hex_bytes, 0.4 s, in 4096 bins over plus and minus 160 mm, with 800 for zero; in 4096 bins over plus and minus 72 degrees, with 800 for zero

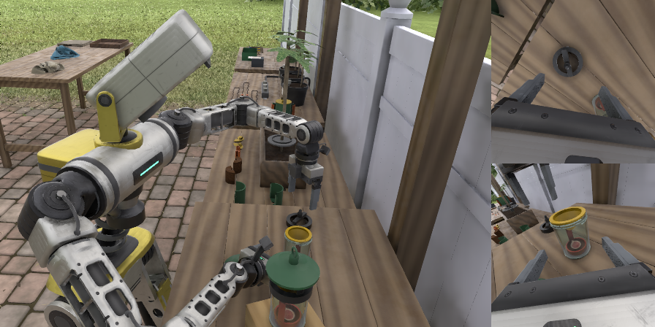R 123 671 818, 65 26 72, 74 1 -67, 105. L 192 610 1023, 0 100 0, 46 0 -89, 104. Base. Camera 726, 2 44 90, 100 -3 0

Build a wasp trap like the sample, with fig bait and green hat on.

8008008008008008000C78977359FC8017FA6C40EE800800800
